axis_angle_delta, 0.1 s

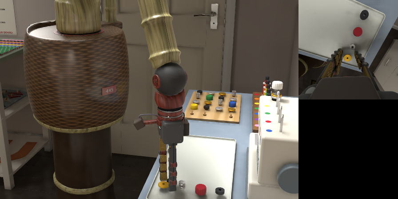R 626 -119 40, 1 1 -100, 83 -55 1, 45. Base. Camera 1300 -800 608, -70 63 -34, 67 74 -1

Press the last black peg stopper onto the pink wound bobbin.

position: 0.1 0.1 0.3; rotation: -0.06 -0.90 -0.43 0.1
base: 0.0 0.0 0.0
